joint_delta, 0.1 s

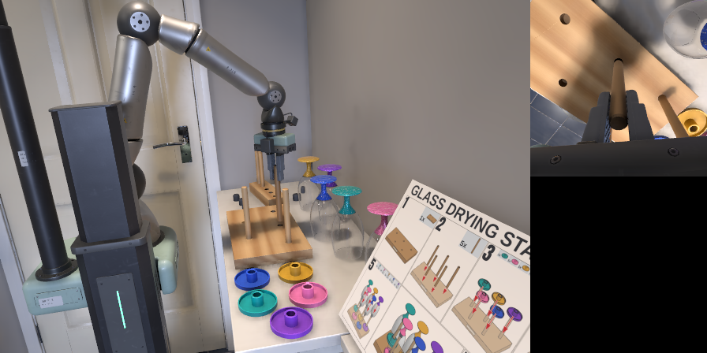R joints 80 10 -2 118 1 52 -36, 96 -407 183, 0 0 -100, -72 -69 0, 15. Torso joints 481. Base. Camera -923 -211 489, 95 -15 -28, -18 -98 -8

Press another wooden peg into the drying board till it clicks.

R500501500504500495500485
